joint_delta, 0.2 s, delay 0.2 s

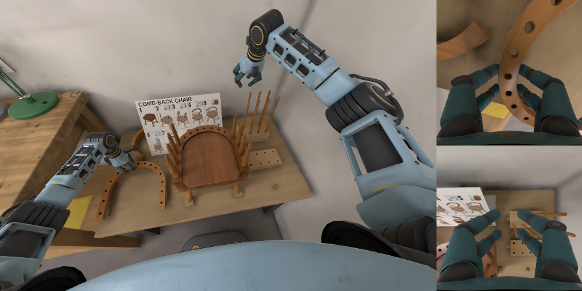R joints 85 29 -68 66 64 -84 122, 679 -199 381, 43 1 -90, 3 -100 0, 24, tips 19 -20 131, 19 20 131, -19 20 131, -19 -20 131. L joints 36 38 -37 60 50 -80 29, 524 386 55, 1 1 -100, -92 -38 -1, 22, tips 18 18 130, 19 -20 131, -19 -20 131, -19 18 131. Torso joints 627. Base. Head -8 54. Camera 127 -9 716, 57 -8 -81, -14 -99 0

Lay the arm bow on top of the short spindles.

R500501500501500500500501t500500500i500500500m500500500r500500500 L505506504511508481500485t500476488i500537479m500537479r500465479 B500500500
